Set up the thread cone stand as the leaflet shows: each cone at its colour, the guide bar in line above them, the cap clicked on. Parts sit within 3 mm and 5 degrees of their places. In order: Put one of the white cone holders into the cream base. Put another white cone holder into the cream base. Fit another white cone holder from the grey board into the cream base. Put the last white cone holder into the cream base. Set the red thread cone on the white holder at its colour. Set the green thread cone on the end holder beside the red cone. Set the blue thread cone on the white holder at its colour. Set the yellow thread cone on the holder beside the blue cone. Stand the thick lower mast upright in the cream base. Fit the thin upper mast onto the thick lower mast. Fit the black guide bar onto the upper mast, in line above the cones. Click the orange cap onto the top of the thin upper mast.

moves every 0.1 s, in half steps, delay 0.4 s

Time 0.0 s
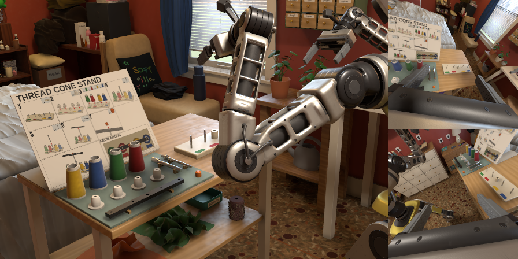C520 R596579612438553442440515579110e685589618 L514557540470546584591487539110e517596463

hold
B495500506
B482500521
B467499538
R499496492 L501498491 B456498551
L502498493 B452498555
B457498550
B468498537
B484499519
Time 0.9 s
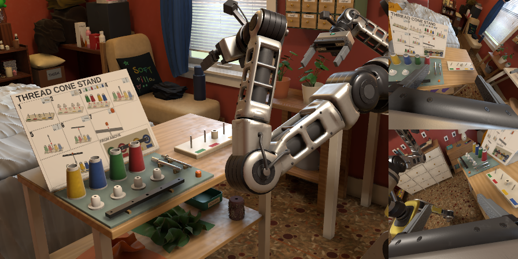C520 R592579600443553437434515573110e682589614 L516558522463546581587487547110e523596449

R500502506 L498502507 B497500508
L497502508 B503500510
B502500520
B500500531
B499500541
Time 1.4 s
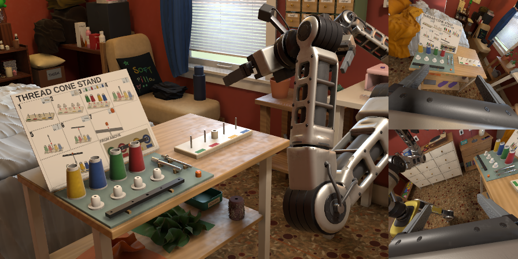C520 R589579578452553430424515563110e674589604 L525557489452546575580487559110e545596415

L499500498 B500500550
B500500557
R499500498 L499500498 B500500564
R499500498 B499500569
B499500574
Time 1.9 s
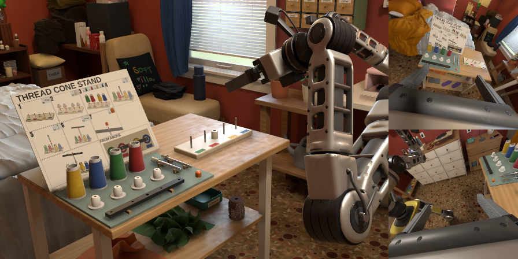C520 R579579572460553425418515555110e663589606 L525557477444546569573487567110e551596407

B500500576
B500500578
L500502500 B500500578
B500500577
B500500574
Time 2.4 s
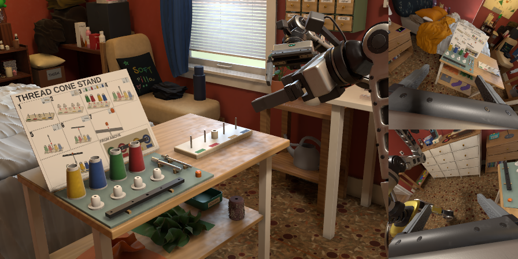C520 R558579549484553417405515528110e626589605 L533557442427546550551487585110e581596382

R500500500 B500500571
B500500566
B500500559
B500500552
B500500544
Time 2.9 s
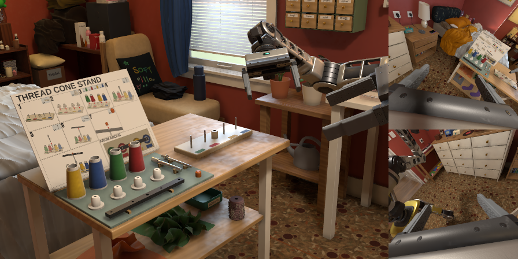C520 R545579523506553416401515502110e599589597 L549558414416546529526487596110e608596369

L498500501 B500500535
R501500502 B500500525
L499500503 B500500515
R499500503 L499498503 B502500506
R499500503 B509500500
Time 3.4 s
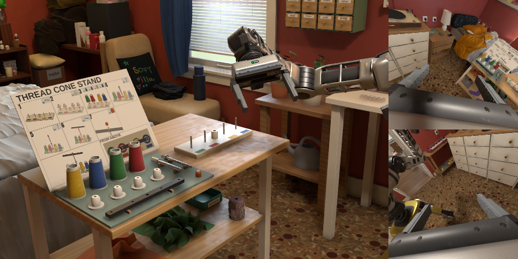C520 R540579500524553419403515481110e574589582 L568558394412546511505487599110e638596363

B521500498
L496502500 B535500498
B547500498
B555500498
B559500497
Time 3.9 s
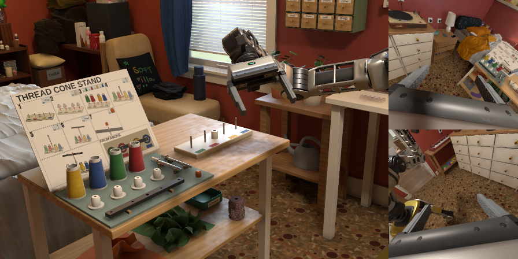C520 R536579498526553419403514479110e568589581 L566557393412546508503487599110e637596363

B559500497
B555500497
B548500498
B538500498
B525500499
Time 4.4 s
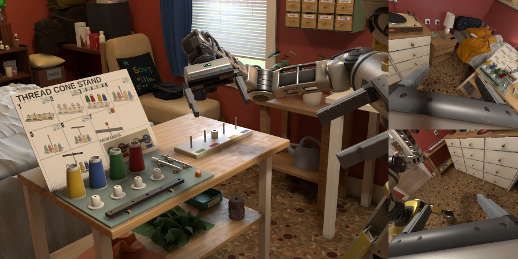C520 R509579499525553419403515480110e545589581 L538557393412546509504487599110e613596363

B511500499
hold
hold
hold
hold
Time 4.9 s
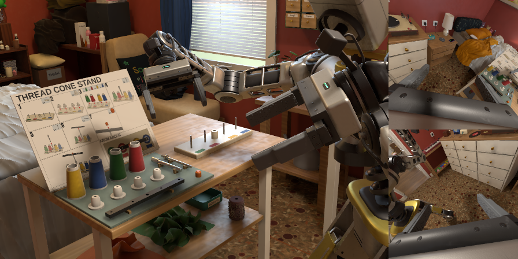C520 R487579500525553419403515480110e522589582 L516558394412546510504487599110e587596363

hold
hold
R496510506502508499460
R492520512504518499460
R486530519504528500460
R484538524506534500466
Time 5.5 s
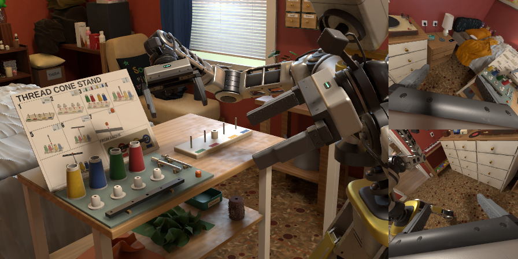C520 R488579500525553419403515480110e522589582 L516557394412546510504487599110e587596363

R483540528508536499500
R484542530508536499500
R482542531506536500500
R483542533506538500500
R484540534508538499500
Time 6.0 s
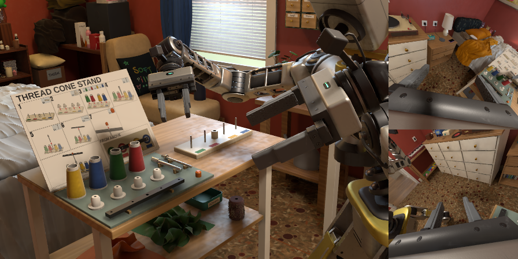C520 R484587504506557418401516504046e527591589 L516557394412546510504487599110e587596363

R483540539508536499500
R484540541508536499500
R484540541508538499500
R485540543506538500500
R485542545506538500500
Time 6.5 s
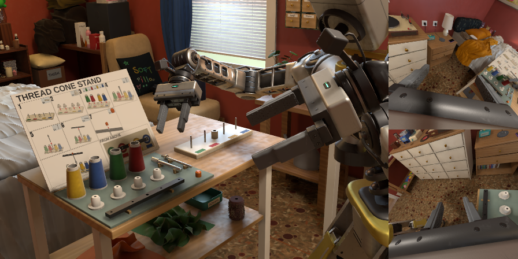C520 R480598514478563425409515539046e539593599 L516557394412546510504487599110e587596363

R487540548508538499500
R487538548508536499500
R488540550507536497500
R488540552507538497500
R489538554508538499500
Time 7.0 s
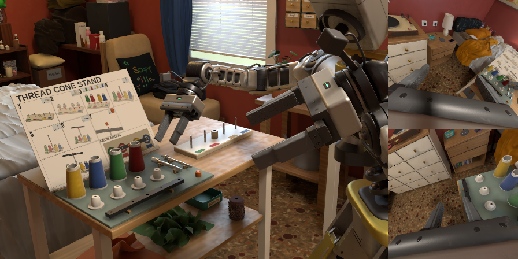C520 R475610527452568445432511573046e550592607 L516557394412546510504487599110e587596363

R490538556508538499500
R489538560508538499500
R491538559508536499500
R491536559508536499500
R492536557506534500500
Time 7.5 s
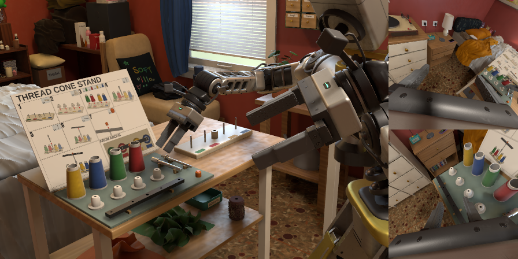C520 R472620540439572467459507591046e555592609 L516557394412546510504487599110e587596363

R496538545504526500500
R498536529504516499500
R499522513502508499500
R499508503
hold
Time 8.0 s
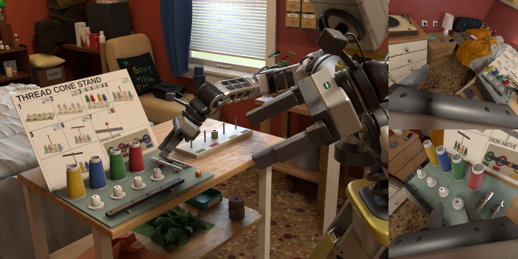C520 R470631556433574493491501600046e558594610 L516557394412546510504487599110e587596363

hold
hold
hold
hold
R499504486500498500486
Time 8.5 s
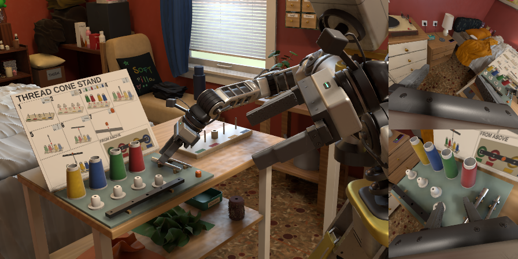C520 R470635559433574498496500600046e559596609 L516557394412546510504487599110e587596363

R499508470500496500500
R500512457500492500500
R499516449500490500500
R499514453500492500500
R499510466500494500500
R502506482
R500502496
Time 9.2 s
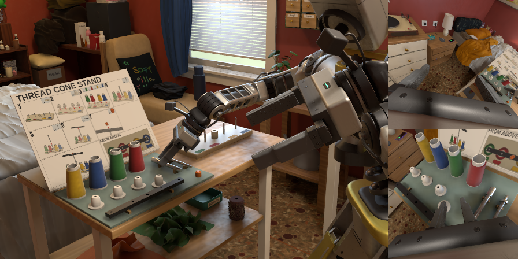C520 R469637551433574495492500600032e555600606 L516557394412546510504487599110e587596363

hold
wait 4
R496516500e495498498
R490534497
R488536498
R490532497
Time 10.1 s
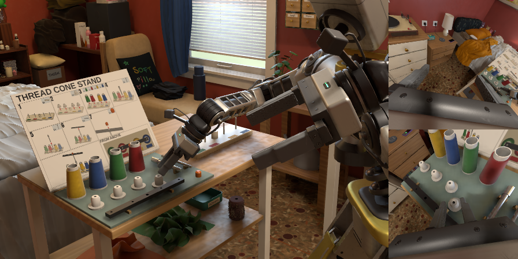C520 R469639545433574492488500599032e553603604 L516557394412546510504487599110e587596363

R494518500
R498506501
R500500500
R500500500500500500468
hold
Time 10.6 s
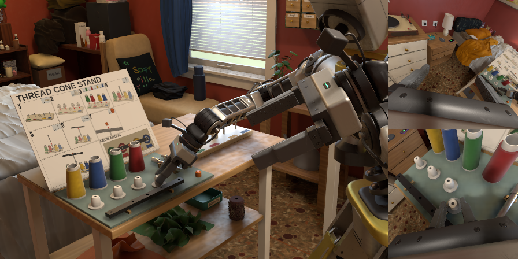C520 R467646545433574492488500599032e553605602 L516557394412546510504487599110e587596363

hold
hold
hold
hold
R502478506500502500500
